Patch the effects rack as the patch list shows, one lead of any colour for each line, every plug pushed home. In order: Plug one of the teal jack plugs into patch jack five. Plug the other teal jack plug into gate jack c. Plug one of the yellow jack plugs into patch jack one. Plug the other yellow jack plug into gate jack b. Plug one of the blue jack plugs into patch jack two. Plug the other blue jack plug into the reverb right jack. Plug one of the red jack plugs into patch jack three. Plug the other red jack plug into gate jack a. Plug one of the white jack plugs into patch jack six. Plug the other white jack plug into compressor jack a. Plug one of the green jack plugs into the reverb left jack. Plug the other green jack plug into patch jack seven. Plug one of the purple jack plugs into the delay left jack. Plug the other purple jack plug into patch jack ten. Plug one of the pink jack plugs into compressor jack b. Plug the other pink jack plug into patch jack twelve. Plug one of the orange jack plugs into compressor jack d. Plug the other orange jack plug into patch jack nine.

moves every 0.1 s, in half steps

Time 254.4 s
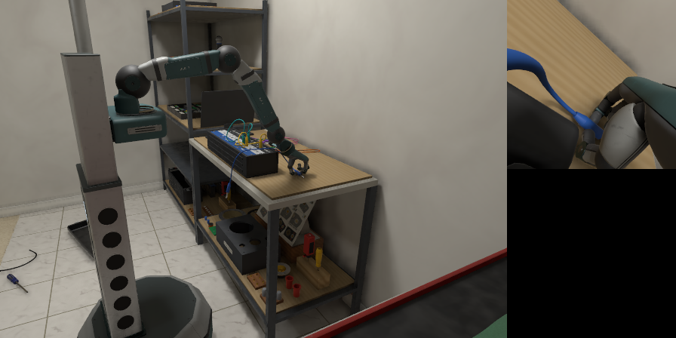C521 R555635593504600501595496530003t517534606i519557607m507545563e480511566

hold
hold
hold
hold
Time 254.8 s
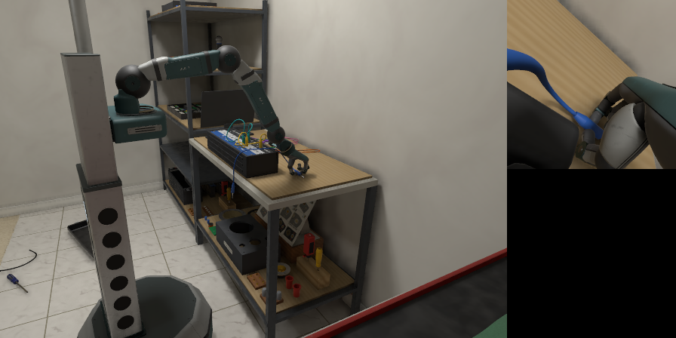C521 R555635593504600501595496530003t517534606i518557607m507545563e480511566

hold
hold
hold
hold
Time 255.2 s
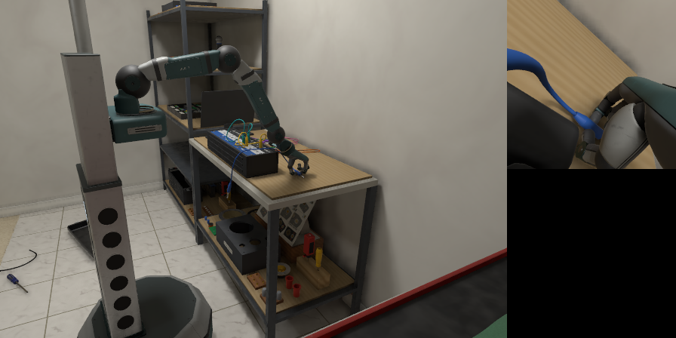C521 R555635593504600501595496530003t517534606i518557607m507545563e480511566

hold
hold
hold
hold
